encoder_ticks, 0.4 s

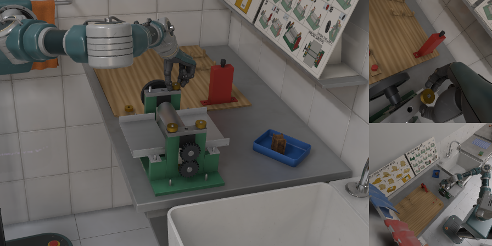R joints 121 59 -126 121 75 -45 41, 505 -149 1028, -2 0 -100, 89 45 -2, 33, tips 15 23 125, 24 71 125, 7 71 125, -10 41 65, -21 39 59. Torso joints 720. Base. Camera -19 -1477 1739, 33 79 -51, 93 -36 6
3420,2723,617,3421,2904,1538,2513,33,15,23,125,24,71,125,7,71,125,-10,41,65,-21,39,59,720,0,0,2048

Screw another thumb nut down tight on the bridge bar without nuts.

3256,2755,798,3293,3269,1511,1823,34,15,22,124,23,71,125,7,71,125,-10,40,66,-21,39,59,722,0,0,2048
